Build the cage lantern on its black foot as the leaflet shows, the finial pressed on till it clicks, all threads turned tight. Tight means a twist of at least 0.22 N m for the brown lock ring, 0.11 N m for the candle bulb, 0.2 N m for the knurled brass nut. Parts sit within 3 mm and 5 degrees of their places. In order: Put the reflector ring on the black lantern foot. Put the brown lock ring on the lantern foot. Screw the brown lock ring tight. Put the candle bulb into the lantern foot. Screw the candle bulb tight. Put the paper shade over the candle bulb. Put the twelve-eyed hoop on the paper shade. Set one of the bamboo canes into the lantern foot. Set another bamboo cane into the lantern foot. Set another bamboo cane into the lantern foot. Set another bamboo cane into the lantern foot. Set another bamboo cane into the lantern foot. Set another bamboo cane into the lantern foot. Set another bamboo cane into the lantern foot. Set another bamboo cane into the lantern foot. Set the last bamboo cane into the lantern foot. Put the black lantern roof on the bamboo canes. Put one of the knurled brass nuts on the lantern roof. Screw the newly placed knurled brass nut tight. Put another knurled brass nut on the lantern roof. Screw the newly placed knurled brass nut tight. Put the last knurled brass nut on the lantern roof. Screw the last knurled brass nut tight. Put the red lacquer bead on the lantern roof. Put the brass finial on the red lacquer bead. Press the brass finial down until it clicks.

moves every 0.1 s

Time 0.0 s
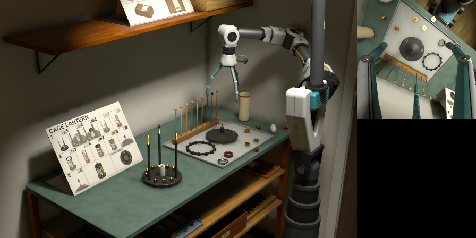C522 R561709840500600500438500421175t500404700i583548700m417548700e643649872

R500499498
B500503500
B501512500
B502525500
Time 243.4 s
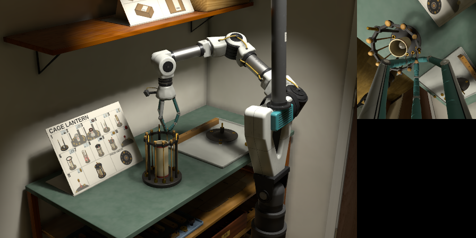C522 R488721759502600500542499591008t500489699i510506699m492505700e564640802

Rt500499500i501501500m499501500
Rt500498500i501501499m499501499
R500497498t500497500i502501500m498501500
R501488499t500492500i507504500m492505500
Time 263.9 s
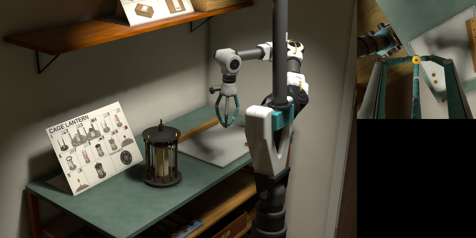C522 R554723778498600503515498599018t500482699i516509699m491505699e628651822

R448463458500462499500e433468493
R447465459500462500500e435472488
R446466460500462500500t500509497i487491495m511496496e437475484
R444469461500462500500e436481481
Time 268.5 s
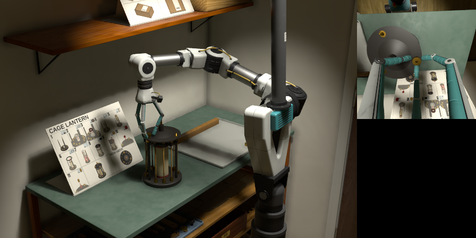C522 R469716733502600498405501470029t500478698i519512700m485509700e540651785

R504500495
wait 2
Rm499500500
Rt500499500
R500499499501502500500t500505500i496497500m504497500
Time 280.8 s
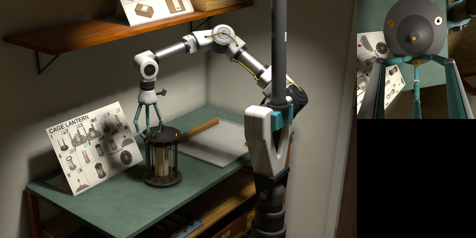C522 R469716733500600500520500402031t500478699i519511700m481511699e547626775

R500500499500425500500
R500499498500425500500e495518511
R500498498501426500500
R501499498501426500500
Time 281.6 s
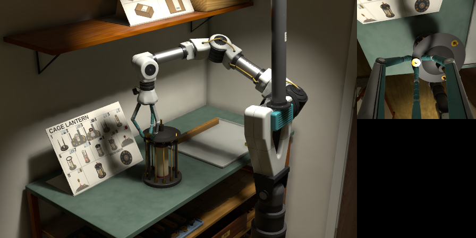C522 R469716733500600500598500522031t500478699i519510700m481511700e544638782

R500499498500426500500
R500499498500426500500
R500499498500426500500
R500499499500425500500
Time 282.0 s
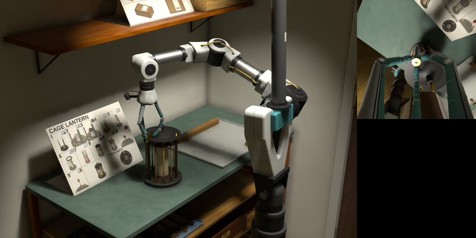C522 R469716733500600500539500592031t500478699i519510700m481511700e542642783

R500499499500425500500e497513504
R500499499500425500500
R500499498500426500500
R501499498500426500500
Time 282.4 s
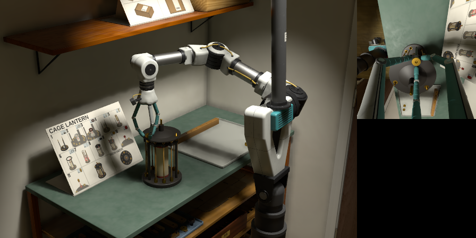C522 R469716733500600500457500590031t500478699i519510700m481511700e541647785

R500500498500425500500
R501500498500425500500e498511503
R500499498500425500500
R500499498500426500500
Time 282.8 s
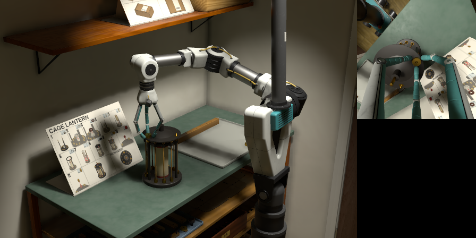C522 R469716733500600500404500527031t500478699i519510700m481511700e541650785

R500499499500438500500
R500499499500461500500
hold
R501499498500494500500
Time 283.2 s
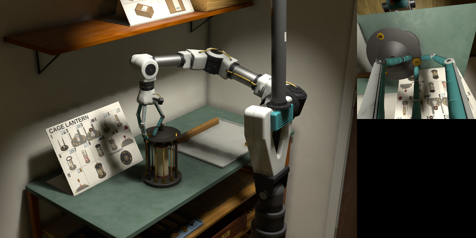C522 R469716733500600500403500474031t500478699i519510700m481511700e540652786

hold
hold
hold
R500499499501504500500t500503500i497499500m503498500
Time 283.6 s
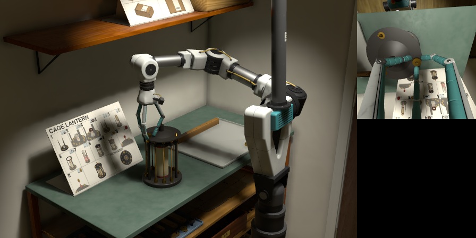C522 R469716733500600500404500472031t500478699i519510700m481511700e540652786

R500499499501509500500t500505500i495497500m505497500
R500499499501519500500t500505500i495497500
R501499498500529500500t500505500i499500500m505497500
R501499498500546500500t500505500i499500499m505497500e502493499
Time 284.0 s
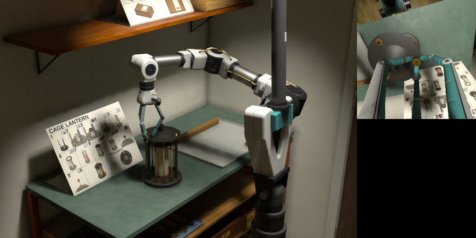C522 R469716733500600500400500495022t500484700i517509700m486509700e540652785

R500500499500561500500t500502499i494498498m504498498
R500499499500572500500t500506498i487494496m508493496
R500499498500577500500t500510496i482491494m512490494
R501499498500578500500t500511496i484492494
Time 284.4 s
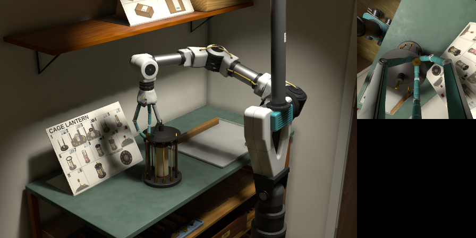C522 R469716733501600500426501568019t500484699i515508700m488509699e541649785

R501499498500578500500i485492495e504487498
R501499499500578500500i486492495
R500499499500578500500m511490495
R500499499501579500500
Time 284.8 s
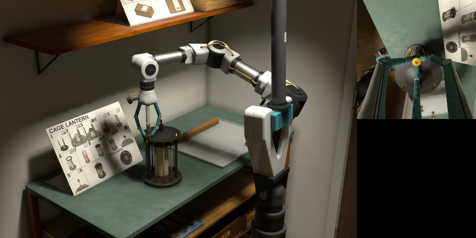C522 R469716733500600499505501600018t500484699i514508699m487508699e542644784

R500499499501579500500
R500499499501579500500
R500499499500578500500e504485495
R500499499500578500500t500513496i486491495m514490495
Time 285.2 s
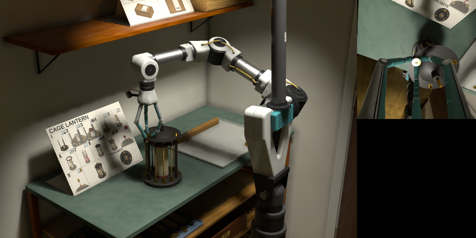C522 R469716733500600500581500559018t500484699i514508699m487508699e543640783

R500498499500578500500t500511496i488492495m512491495
R500499499500578500500t500513496i486490494m514490494
R500499499500579500500t500511496i488491495m512491495
R501499499501579500500t500512496i486490494m514489494e504483490
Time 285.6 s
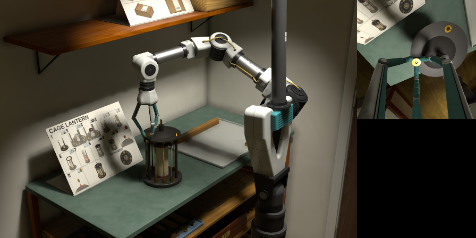C522 R469717733500600499599500486018t500484699i514508699m487508699e544635781

R500499499501579500500t500514495i484489493m516488493
R500498499501578500500t500516495i482488493m518487492
R500499500500578500500i483488493e504482487
R501499500500578500500m517486492
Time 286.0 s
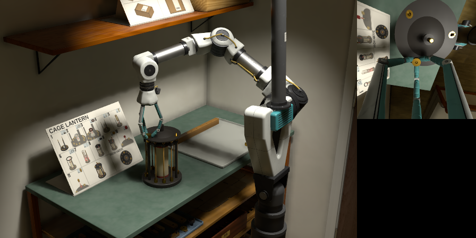C522 R469717733500600500542500409018t500485699i514508699m487508699e546629776

R501498500500578500500t500515495
R501498499500578500500
R501499499500578500500
R501498499500579500500
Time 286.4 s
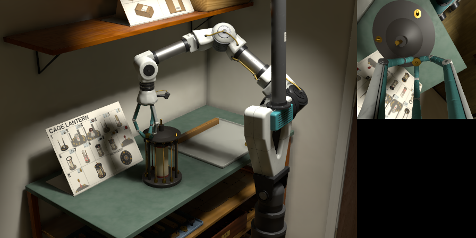C522 R469717733500600500456500410018t500485699i514508699m487508699e547623771

R501498499500575500500e504481478
R501499499500554500500i483486492
R501498499500530500500
hold
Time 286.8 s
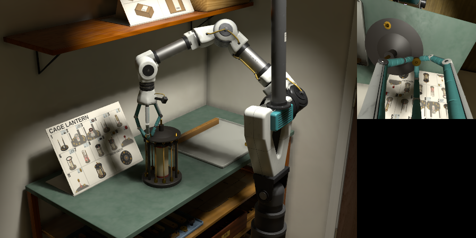C522 R469717733500600500414500449018t500484699i514507699m487508699e549617766

Rt500513496i485489494m513487494
Rt500510497i488491495m510489495
hold
R502499499501496500500t500505499i494495498m505494498
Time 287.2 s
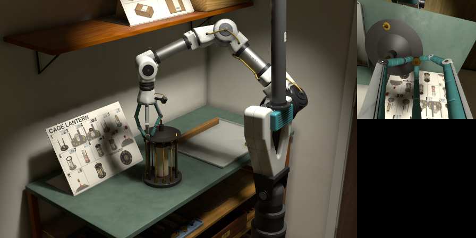C522 R469717733500600500413500450019t500484699i515507700m487508699e549617765

R502499499501490500500t500501500i499500500m501500500
R502499499500475500500t500499500i501500500m499501500
R501499499500455499500t500499500i501500500
R500499499500439500500t500498499i502499499m499500499
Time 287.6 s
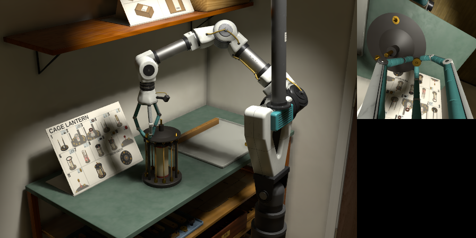C522 R469716733500600500434500425023t500483699i516508700m485509700e548619768

R500499499500430500500t500497500i502501500m499501500
R500499499500427500500i503501500m498502500
R501499498500426500500i502501500
R500499498500426500500
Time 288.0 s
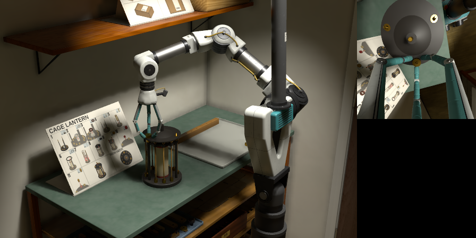C522 R469716733500600500510500401028t500480699i519509700m483511700e547625774

R500499498501425500500t500499500i501501500m499500500e495518512
R500499499501425500500i500501500m499500500
R500499499500425500500t500499500i500501500m499500500
R500499499500426500500t500499500
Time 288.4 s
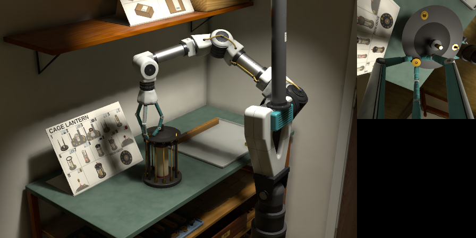C522 R469716733500600500581500442030t500479699i519510700m482511700e545631778

R500500499500426500500
R500499498500426501500e496515508
R500499498500425501500
R501499498500425500500
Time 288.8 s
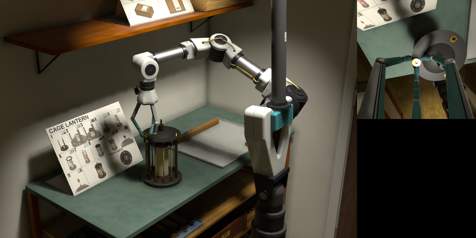C522 R469716733500600500598500522030t500478699i519511700m482511700e544637781

R501499499500425500500
R500500499500426500500
R500499499500426500500
R501499498500426500500e496514504
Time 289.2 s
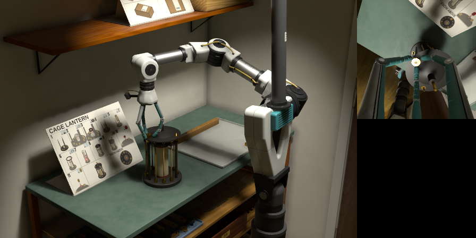C522 R469716733500600499557500582030t500478699i519511700m482511700e543642784

R500499498500425500500
R500499498500425500500
R500499498500425500500
R500500498500425500500
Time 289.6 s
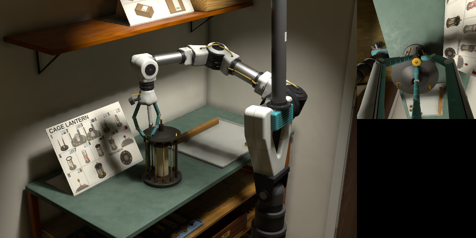C522 R469716733501600500466501594030t500478699i519511700m482511700e541646785

R500499499500425501500e498510503
R501499498500426500500
R501499499500426500500
R501499498500426500500
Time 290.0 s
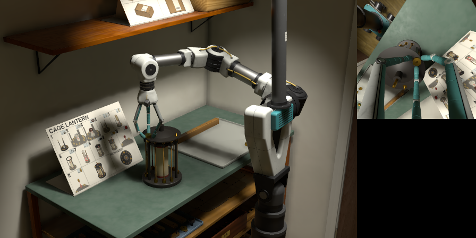C522 R469716733500600500407501538030t500478699i519511700m482511700e541649785

R500500498500425500500
R500499499500438500500
R500499499500460500500
hold
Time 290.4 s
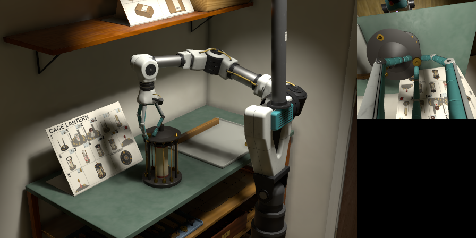C522 R469716733500600500403500477030t500478699i519511700m482511700e540653786

hold
hold
hold
R501499498501504500500t500502500i497499500m502498500
R501499498501509500500t500504500i495498500m504497500
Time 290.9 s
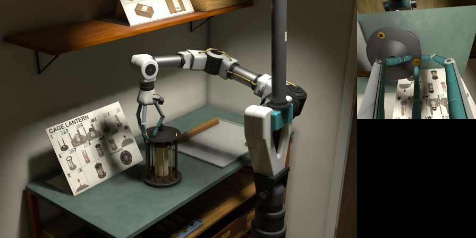C522 R469716733501600500404500473029t500479699i518510700m482511700e540653786

R501499498500519500500t500504500i495498500m504497500
R500499498500529500500t500504500i496497500m505498500e502495500
R500499499500546500500t500504500i500500499m501500500
R500499499500561500500t500504500
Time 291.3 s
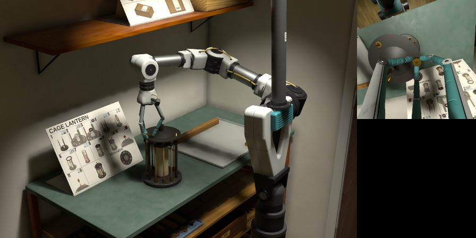C522 R469716733501600500400501495021t500483699i516508700m486509700e540651785

R500499499500572500500t500504498i490497497m507494497
R500499499500577500500t500508497i483492495m513491495
R500500499500578500500t500511496i482490494m516489494e503488498
R500499498501578500500t500509497i484492495m513492495
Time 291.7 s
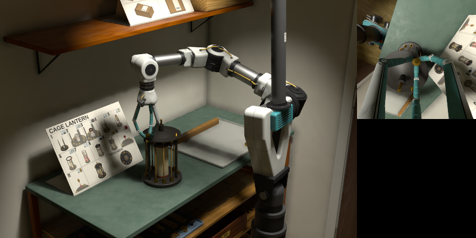C522 R469717733501600499434501575018t500484699i515508699m487507699e541648785

R500499498501578500500i485493495m513494495
R500499498500578500500t500510497
R500499499500579500500
R500499499500579500500t500510497i484492495m514493495
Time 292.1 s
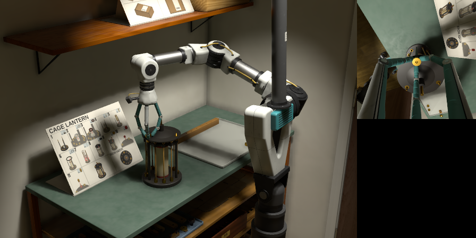C522 R469716733500600500505500600019t500484699i515508699m487507699e542644784

R500499499500579500500e504486496
R500499499501578500500t500512496i482491494m516492494
R500499500501578500500t500514495i480490492m518491493
R500499500501578500500m520491492
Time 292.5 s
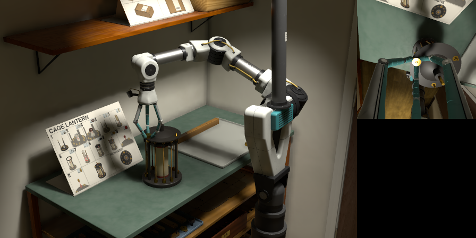C522 R469716733500600500581500559018t500484699i514507699m487507699e543639782

R500499500500579500500
R501499500500579500500i480489492e505483492
R501499500500578500500
R501499500500578500500
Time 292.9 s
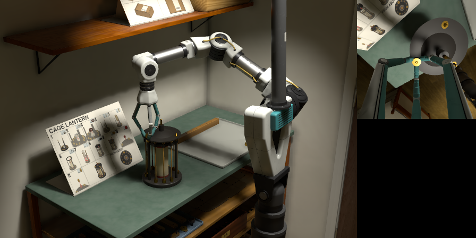C522 R469717732500600500593500464018t500485699i514507699m487507699e545634780

R501499500500578500500
R502499500500578500500
R502499500501578500500e504481486
R502499499500579499500
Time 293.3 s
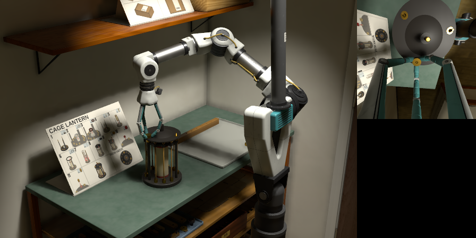C522 R469717733499600500542500409018t500485698i514508699m487508699e546628776

R502499499500579499500
R502499499500579500500e504481481
R502499499500578500500
R502499498500574500500
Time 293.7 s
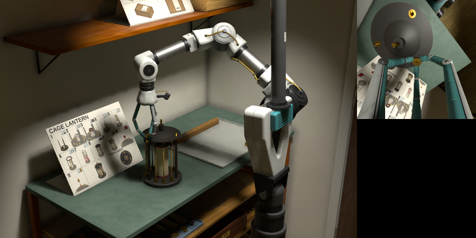C522 R469717733500600500446500416018t500485698i514508699m487508699e548621770

R502499498500553500500
R501499498500530500500
Rt500511496i482490493m518492493
Rt500513496i480489492m520491492
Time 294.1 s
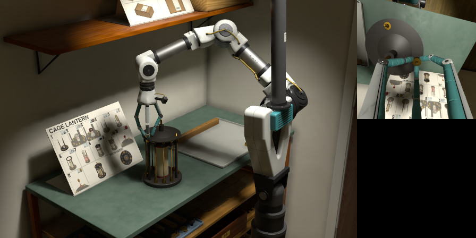C522 R469717733500600500414500450018t500485698i515508699m487508699e549618767

Rt500508498i485493495m514495495
R501499498m514494495
R501499498500496499500t500504499i492496498m507497498
R501499498500490499500t500501500i500499500m500499500
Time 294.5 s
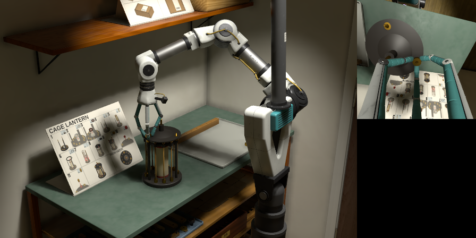C522 R469717733500600500414500448019t500485699i515508700m486509700e549618767

R501499498500475500500t500499500i501500500m499500500
R501499498501455500500t500499500i501500500m500501500
R501499498501439500500t500498499i502501499m500501499
R500499499500430500500t500497499i502501499m499501499
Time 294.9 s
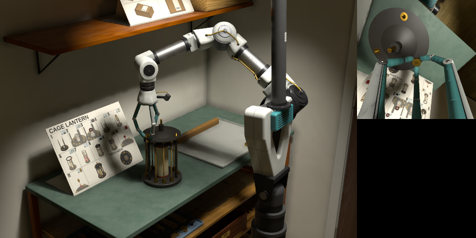C522 R469717733500600500450500414024t500482698i517509699m484510700e548621770

R500499499500427500500t500498500i503501500m499501499e495519517
R500499499500426500500m499501500
R501499499500425500500i501501500m498501500
R500499498500425500500t500499500
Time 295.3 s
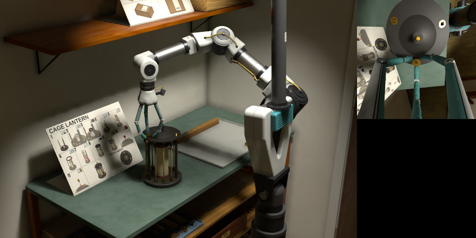C522 R469716733500600500531500405028t500481699i519510699m482511699e546627775

R500500499500425500500
R500500499500426500500t500498500e495518511
R500499499500426501500t500498501
R500499498500426501500
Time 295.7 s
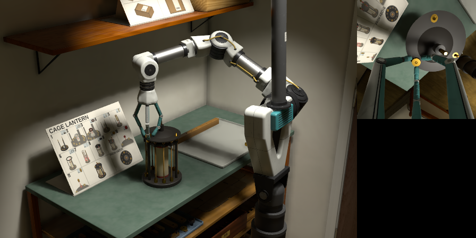C522 R469716733500600500587500451030t500479699i519511699m481511699e545633779

R500500499500425501500
R500499499501425500500
R500499499501426500500
R501499498501426500500e497513505
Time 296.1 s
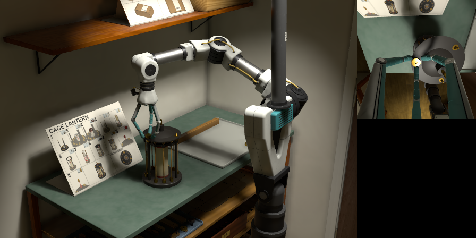C522 R469717733500600500591500542030t500478700i519511699m481511699e543639782

R501499498500426500500
R501499498500425500500
R500499498500425500500
R500499498500425500500
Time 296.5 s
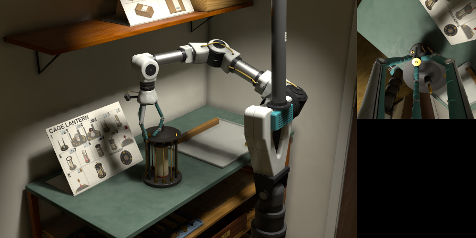C522 R469717733500600500529500596030t500478700i519511699m481511699e542643784

R500500499500426500500
R500499499500426500500e497512503
R500499499500425500500
R500499499500425500500
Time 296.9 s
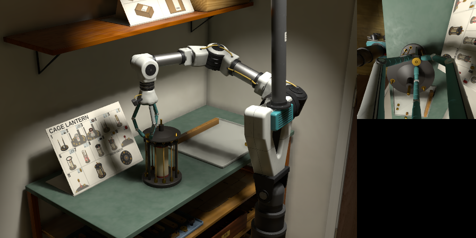C522 R469716733500600500447500585030t500478700i519511699m482511699e541647785

R500500498500425500500
R500500499500426500500
R500499498500426500500e497510501
R501499498500425500500
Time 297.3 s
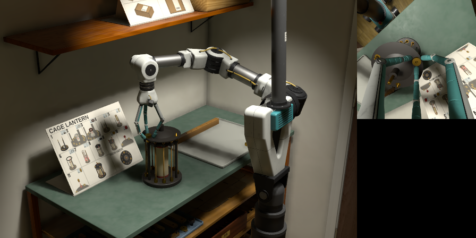C522 R469717733500600500404500528030t500478700i519511699m482511699e540651786

R501499498501438500500
R501499498501460500500
hold
R500500499500494500500
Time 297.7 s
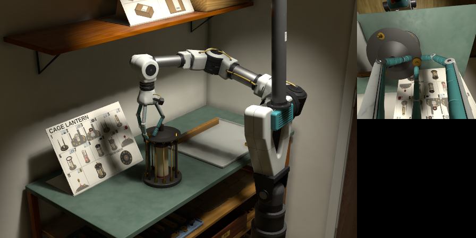C522 R469716733500600500404500473030t500479699i519511699m482511699e540653786

hold
hold
Rt500502500i498499500m501499500
Rt500505500i496498500m503498500
hold
